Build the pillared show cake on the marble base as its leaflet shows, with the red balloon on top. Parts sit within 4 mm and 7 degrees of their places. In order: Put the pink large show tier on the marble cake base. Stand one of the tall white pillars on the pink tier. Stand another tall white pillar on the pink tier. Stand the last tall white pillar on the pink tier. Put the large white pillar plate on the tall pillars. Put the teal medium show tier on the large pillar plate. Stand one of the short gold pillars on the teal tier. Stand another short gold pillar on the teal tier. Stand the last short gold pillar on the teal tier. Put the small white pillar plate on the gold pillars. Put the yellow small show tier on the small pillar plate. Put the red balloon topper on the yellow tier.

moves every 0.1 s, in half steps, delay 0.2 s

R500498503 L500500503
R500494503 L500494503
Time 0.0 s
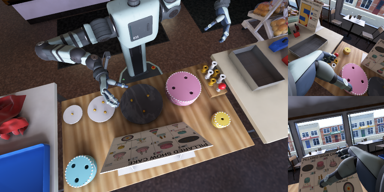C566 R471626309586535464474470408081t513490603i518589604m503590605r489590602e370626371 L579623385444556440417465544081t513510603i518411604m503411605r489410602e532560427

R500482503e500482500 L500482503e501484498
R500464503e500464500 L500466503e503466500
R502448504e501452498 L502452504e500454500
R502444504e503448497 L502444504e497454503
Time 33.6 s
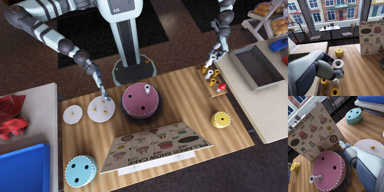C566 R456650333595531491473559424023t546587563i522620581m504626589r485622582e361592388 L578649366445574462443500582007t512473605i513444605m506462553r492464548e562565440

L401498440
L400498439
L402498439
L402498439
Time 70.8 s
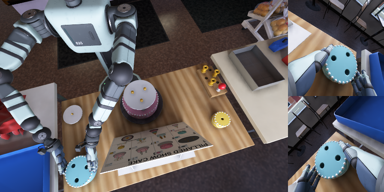C566 R406682244590534475458562433027t546587563i522623578m504631582r485624580e346609325 L411680242417534456445439556027t546413563i522377579m504369583r485376580e472607323

Ri500495506m500496505r500497504 Lr499503504
R515494504m500495506r500496504 L490492502i500504505m499505506
R516474506i500495506m500495506r500497504 L487474503r499504505
R520452507i500494506r500497504 L483452504i500505506m499506507r499505506
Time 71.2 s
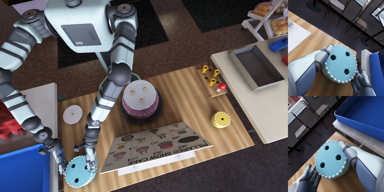C566 R406682243590535474457561434027t546587563i522623578m504631583r485623580e346609325 L410680242418535456444439556028t546413563i523376578m504368582r485376579e472607323

R520436514i500494506 L481434510r500505506
R518432525i500493506r501498502 L479428522i501506507
R511426543501490496500i501496503r501497503 L472422539499504507500i502507508r501506506
R505418559i501493506r501498502 L467414555499502507500i502508508m501507508
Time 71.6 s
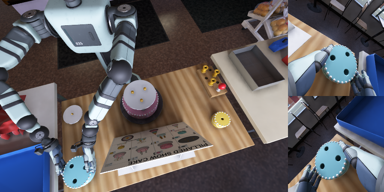C566 R406673244590535473456561434026t546587563i522621580m503630585r485622582e343600326 L410671243418536455443439555028t546413563i521377578m503368582r484376579e474599323

R502410572500488494500i501496503r501497502 L462406570499500504500i502508509r501506507
R501406579500486494500i500493506m500496504r500497503e441444545 L460400576498500506500m501508508r501506506
R501406582501486496500i500496503e443450549 L458400577498500506500m501508509r501506507
R503404581502486494500i500493505m500495504r500496504e448452553 L460400576499500507500i502509509m501508509r501507507
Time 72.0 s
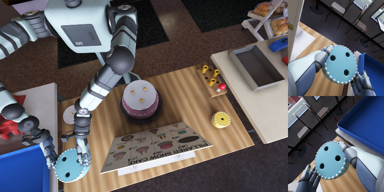C566 R403657255590536475458561433026t546587563i523621580m504630585r485622581e331587334 L408655254420536453441439553027t546413563i522378579m503369583r484377580e477583326

R505412575501486493500i500496502m500495505r501497503 L462408570499502507500i501509509m501508509
R507426563500486494500i501496502m500495506 L467424561498502506500i501509509m500509509r501507508
R512450542i501497502m501495506 L472452539
R518474523i501495505r501496505 L479476519i501508508r501507507
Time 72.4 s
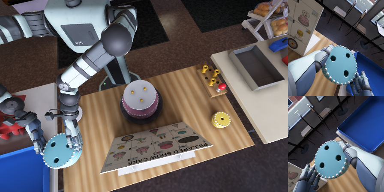C566 R399640269591536479460561432027t546587563i522623577m503631582r485623580e321577346 L404638268422536449439439551026t546413563i523380581m504370585r485378581e476570332

R519490511m501493508r501496505 L484490507i500508508m499508508
R520492507i501494507
Ri501493508m500492510r501494507 Lr500506507
Ri501493509m500491510 Li500507507r500507507
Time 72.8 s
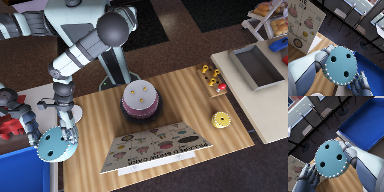C566 R398636272591536480461561431028t546587563i523624575m504633580r485624578e320576347 L403634271422536449438440551025t546413563i523381582m504371586r486379582e475568333

Ri501492510m500490511r502494508 Lr500506507
Ri501492510m500489512r502493508 L483494504i500506506 B495504503
Ri501492510m500488513r502492509 Lm499507508 B488511508
Ri501492510m500487513r502493507 Lr500506506 B479519514
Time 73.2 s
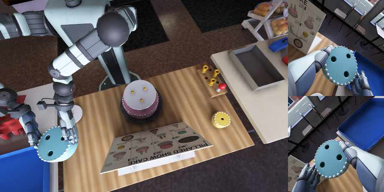C566 R398636272591536480461561431028t546587563i523624576m504632581r485624579e320576348 L403633272422537449438440551025t546413563i523380582m504371586r485378582e475568333

Rm500489512r502492508 Lm498508508 B470526520
Rm500488512 Li500506507 B462533524
Ri501492509m500488512 B456538528
Ri501492509m500488512 Lm499508508 B451541531
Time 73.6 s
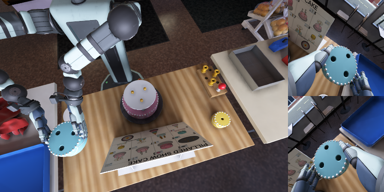C566 R413636281592537484464561430026t546587563i523622579m504630584r485622582e334576354 L418634280425537445436440548025t546413563i523380581m504371585r485378581e490567349

Ri501491510m500488512 Li500508508r501507507 B449543533
Ri500490510m500488512 Li500509509 B447545534
Rm500488512 Li500508508r501508507 B448544534
Li500507507m499509509 B452541532
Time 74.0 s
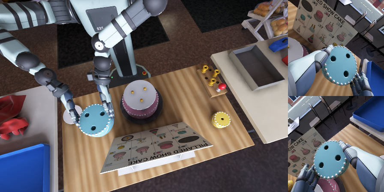C566 R438636299593537491469561427026t546587563i523622580m504629585r485621582e351576364 L443633299430537439432440542026t546413563i522379581m503371585r485378581e507567370

Ri500491510 B456538529
Rr502495505 Li500506506r501506507 B462533525
Ri500491509 Li500507506m500509509 B468527520
Ri500491509m500488511 Li500507507r502507507 B477520515
